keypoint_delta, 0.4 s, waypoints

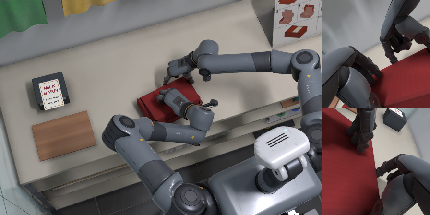R 174 1716 745, 5 100 -9, -100 5 0, 66, tips 17 -14 122, 28 95 126, 6 44 75, -13 40 67. L 144 1683 646, -20 96 19, 68 28 -68, 74, tips 16 17 120, 26 -77 128, 6 -71 125, -14 -67 121. Base. Camera 1779, 6 94 34, 100 -6 0

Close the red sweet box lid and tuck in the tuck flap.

R501501500495500500504500500t501502501i500496500m500500499r500500500 L498509502513500484504508492t499499500i500500500m500499500r500499500 B500500500
